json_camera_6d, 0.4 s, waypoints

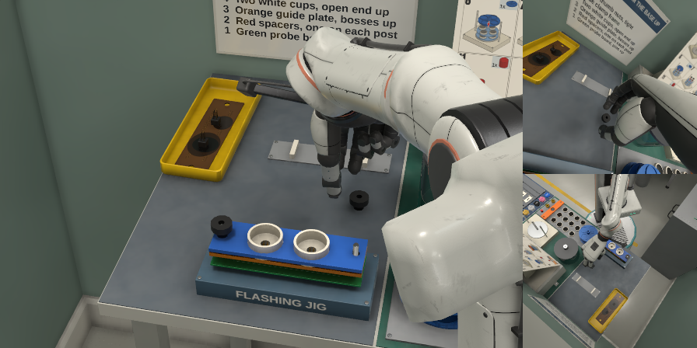R 116 -2 1273, 3 78 63, 36 -59 72, 40, tips 21 36 176, 34 97 178, 9 97 178, -14 57 94, -31 55 84. Base. Camera 892, -3 -77 -63
{"arm": {"position": [0.116, -0.002, 1.273], "rotation": [-0.932, -0.208, 0.297, 0.362, -0.592, 0.720], "gripper": 0.040, "thumb": [0.021, 0.036, 0.176], "index": [0.034, 0.097, 0.178], "middle": [0.009, 0.097, 0.178], "ring": [-0.014, 0.057, 0.094], "little": [-0.031, 0.055, 0.084]}, "base": [0.000, 0.000, 0.000]}

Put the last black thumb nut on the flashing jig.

{"arm": {"position": [0.148, -0.001, 1.301], "rotation": [-0.974, -0.122, 0.190, 0.224, -0.623, 0.749], "gripper": 0.039, "thumb": [0.021, 0.036, 0.176], "index": [0.034, 0.097, 0.178], "middle": [0.009, 0.097, 0.178], "ring": [-0.014, 0.058, 0.093], "little": [-0.030, 0.056, 0.084]}, "base": [0.000, 0.000, 0.000]}
